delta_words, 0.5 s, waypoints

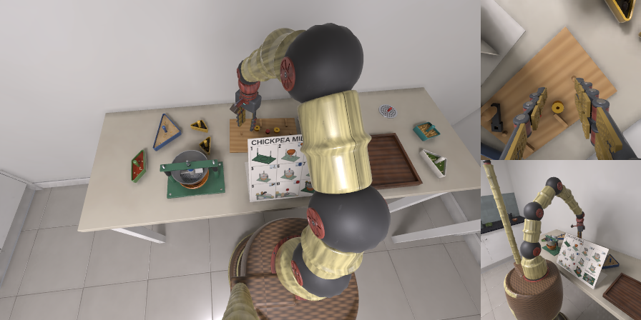R 30 747 566, 0 100 -1, -79 0 61, 45. Camera 871, 0 89 46, 100 0 0

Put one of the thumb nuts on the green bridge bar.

R right 55 down 57 away 53 ccw 11
